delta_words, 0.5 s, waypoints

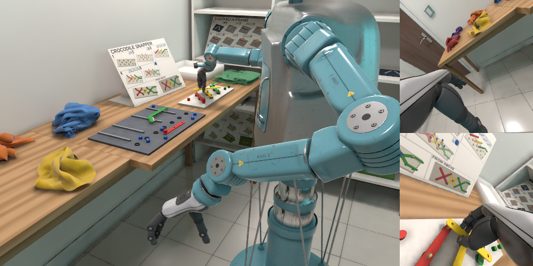R 14 516 1723, 0 100 0, -29 0 96, 14, tips 15 33 125, 24 62 125, 6 62 125. L -46 542 619, 0 100 0, 100 0 -7, 96, tips 15 12 123, 21 -106 124, 4 -106 125. Base. Camera 569, 0 41 91, 100 0 0

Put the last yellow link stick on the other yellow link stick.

R right 3 down 5 near 1 tipaway 1 close 14t501508498i499496499m500497499 L right 0 B500500500
